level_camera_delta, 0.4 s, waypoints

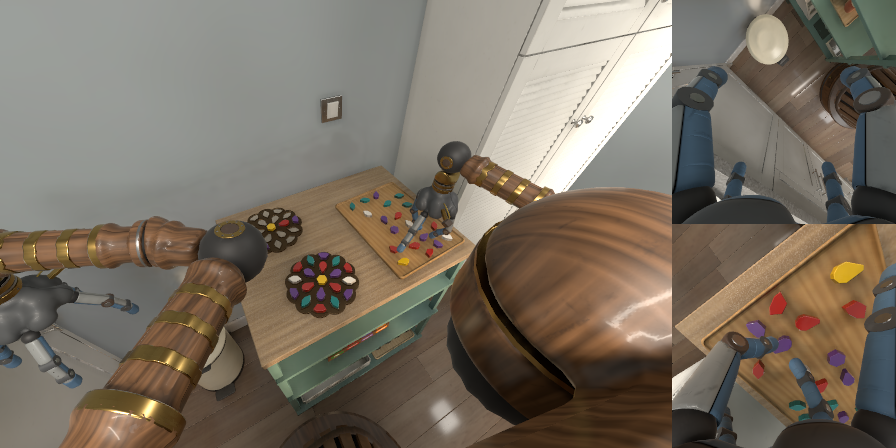R 307 654 601, -1 100 0, -67 -1 74, 30, tips 0 -25 179, 145 0 159, 0 24 179, -146 0 157. L -583 589 227, 0 100 0, 85 0 53, 195, tips 0 110 179, 110 0 179, 0 -110 179, -110 0 179. Base. Head -32 46. Camera 709, 0 72 69, 100 0 0

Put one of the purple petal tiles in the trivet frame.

R503500501500500499501t500500500i501500499m500500500r500500500 L500500500500500500500 B500500500 E498500
